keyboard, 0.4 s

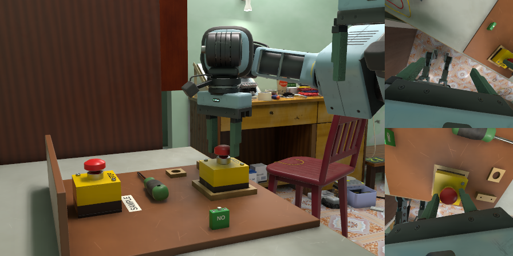R 65 207 849, 0 100 0, -72 0 69, 48. L 267 38 600, 0 100 0, -61 0 79, 110. Base. Camera 312, 0 19 98, 100 1 0

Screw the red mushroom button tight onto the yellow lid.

R> q48
